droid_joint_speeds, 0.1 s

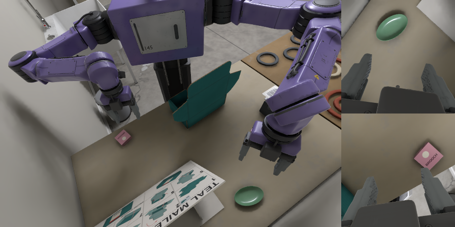R joints 87 57 98 134 -61 -111 106, 397 -153 162, 19 2 -98, 11 -99 0, 69. L joints 94 52 90 90 -62 -96 36, 598 254 176, 22 -10 -97, -51 -86 -2, 78. Torso joints 776. Base. Camera 728 80 653, -55 -12 -83, 2 99 -15

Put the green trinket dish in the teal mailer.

[-0.09, 0.02, -0.03, 0.03, -0.14, 0.07, -0.03, 0.27, -0.58, -0.51, 0.31, -0.98, -0.09, 0.11, -1.85, 0.17, 0.037, 0.000, 0.000, 0.00]
